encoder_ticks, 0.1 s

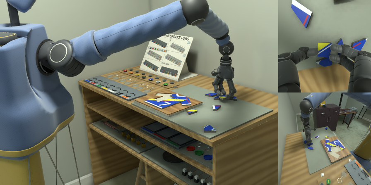R joints -34 115 11 87 -63 22 57, 653 -794 900, 2 3 -100, 70 72 3, 30, tips 0 -28 159, 15 24 160, -15 24 160. Torso joints 629. Base. Camera -1140 -1144 1579, 85 40 -33, 41 -91 -7
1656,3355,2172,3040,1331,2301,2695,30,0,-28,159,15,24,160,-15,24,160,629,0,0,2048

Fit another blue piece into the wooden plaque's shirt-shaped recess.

1693,3353,2167,3078,1309,2293,2706,15,0,-24,157,15,21,159,-15,21,159,629,0,0,2048
